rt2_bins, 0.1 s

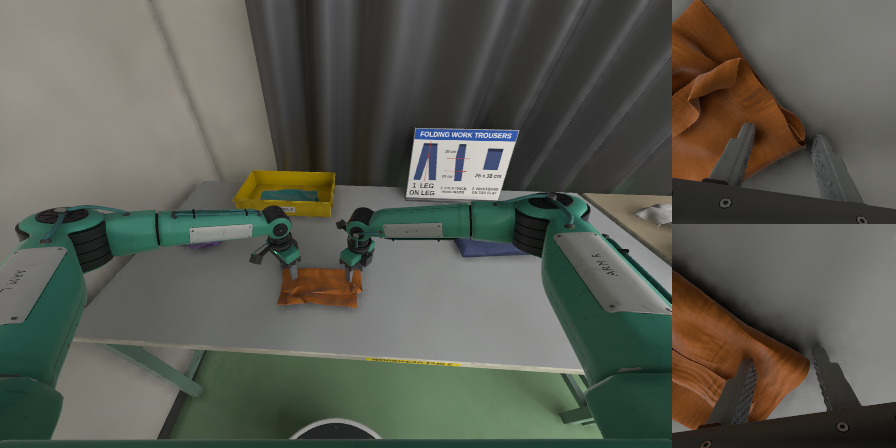R 582 -63 14, -4 3 -100, 71 -70 -5, 51. L 590 156 14, -4 -4 -100, 71 71 -5, 51. Base. Head 0 42. Camera 138 0 631, 74 0 -67, 0 -100 0

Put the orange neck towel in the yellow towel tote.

0 128 128 128 128 128 128 137 128 128 128 128 128 128 137 128 128 128 128 128
